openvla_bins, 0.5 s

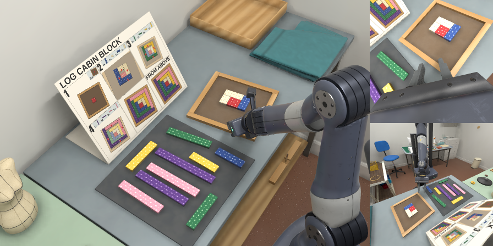R 164 3 1347, -22 4 97, 91 -35 22, 37. Base. Camera 1083, -2 -66 -75

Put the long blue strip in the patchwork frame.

115 165 101 124 82 79 86 128 128 128
